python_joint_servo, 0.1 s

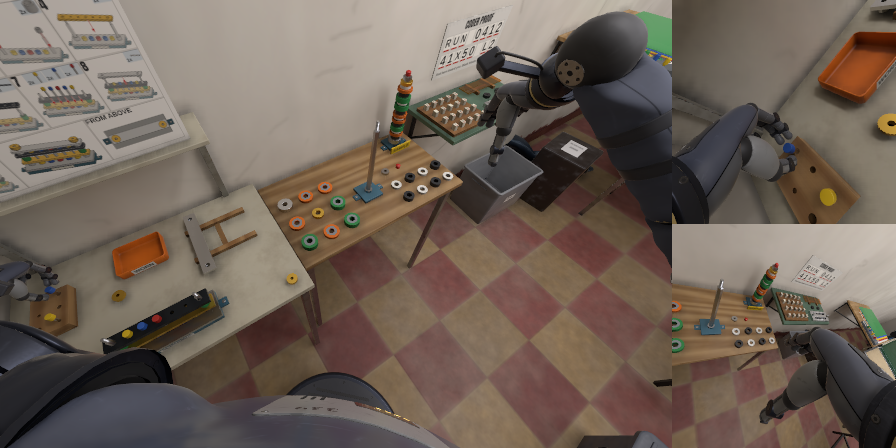R joints 66 38 -46 103 -133 97 -136, 600 -197 1188, 0 0 -100, 100 0 0, 96, tips 15 -12 123, 21 106 124, 4 106 125, -13 107 122, -28 104 102. L joints -25 49 48 54 77 -52 -47, 243 777 868, 0 0 -100, -92 -39 0, 24, tips 15 -27 124, 24 -67 125, 7 -66 125, -10 -40 66, -21 -39 60. Torso joints 819. Base. Camera 121 13 1520, 57 10 -82, 18 -98 0
right.servo_j([1.160, 0.661, -0.798, 1.798, -2.322, 1.687, -2.376])
right.gripper.move(0.096)
right.move_thumb(0.015, -0.012, 0.123)
right.move_index(0.021, 0.106, 0.124)
right.move_middle(0.004, 0.106, 0.125)
right.move_ring(-0.013, 0.107, 0.122)
right.move_little(-0.028, 0.104, 0.102)
left.servo_j([-0.434, 0.852, 0.843, 0.942, 1.352, -0.910, -0.817])
left.gripper.move(0.024)
left.move_thumb(0.015, -0.027, 0.124)
left.move_index(0.024, -0.067, 0.125)
left.move_middle(0.007, -0.066, 0.125)
left.move_ring(-0.010, -0.040, 0.066)
left.move_little(-0.021, -0.039, 0.060)
torso.move(0.819)
base.move(0.000, 0.000, 0.000)

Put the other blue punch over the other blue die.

left.servo_j([-0.424, 0.851, 0.837, 0.929, 1.354, -0.905, -0.828])
left.gripper.move(0.021)
left.move_thumb(0.015, -0.029, 0.124)
left.move_index(0.024, -0.064, 0.125)
left.move_middle(0.007, -0.065, 0.125)
left.move_ring(-0.010, -0.041, 0.066)
left.move_little(-0.021, -0.039, 0.059)
